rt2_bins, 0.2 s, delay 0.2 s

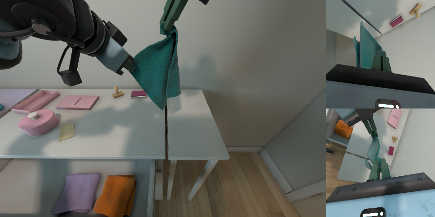R 583 -10 1204, 20 46 -86, 75 49 44, 7. L 556 96 1105, 68 -26 -69, 62 70 35, 3. Base. Head 0 42. Camera 221 0 1244, 74 0 -67, 0 -100 0

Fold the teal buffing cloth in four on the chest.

0 121 132 121 116 127 145 243 124 138 128 136 138 114 255 128 128 128 128 128
